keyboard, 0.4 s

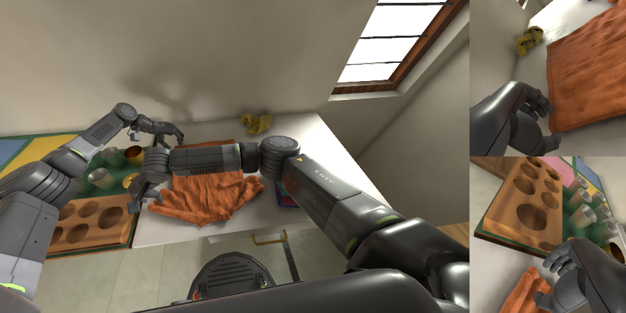R -282 513 232, 5 100 -1, -98 6 17, 40, tips 15 19 124, 21 75 125, 4 74 125, -13 75 121, -28 77 110. L -271 516 495, 7 100 4, -89 8 -44, 34, tips 15 -22 124, 21 -71 126, 4 -71 125, -13 -72 122, -27 -74 109. Base. Head -8 48. Camera 1382, 1 77 64, 100 -1 0

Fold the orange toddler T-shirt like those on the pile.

R> f19 l1 L> d1 f18 l1
